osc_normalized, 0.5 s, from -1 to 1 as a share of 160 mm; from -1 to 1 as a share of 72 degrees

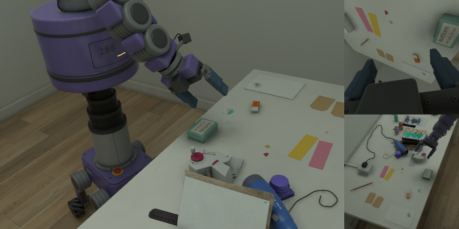R 599 21 174, 30 56 -78, -80 -30 -52, 94. Camera 1178 -531 624, -68 51 -53, 64 76 -10

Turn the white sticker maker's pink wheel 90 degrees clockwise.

[0.068, -0.503, -0.154, -0.339, -0.002, 0.255, -1.00]
